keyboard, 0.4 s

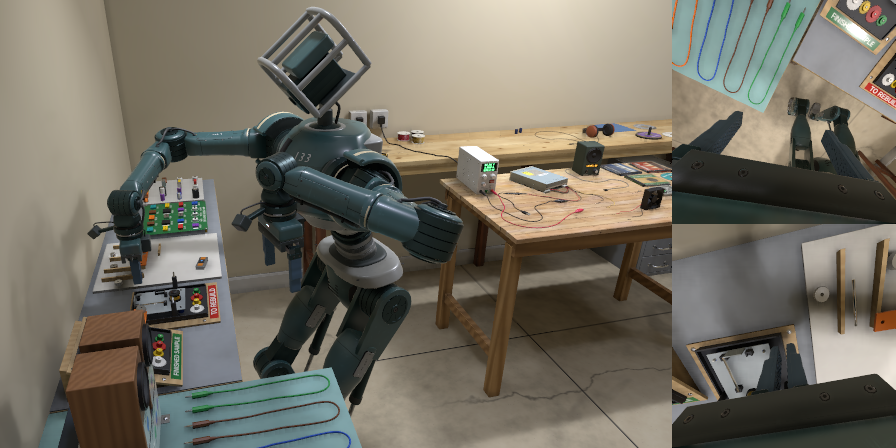R -508 696 1195, 0 100 0, -28 0 96, 9. L -105 523 923, 0 100 0, -49 0 87, 110. Base. Camera 755, 0 41 91, 100 0 0

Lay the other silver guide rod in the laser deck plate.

R> a53 f10 w74 q2
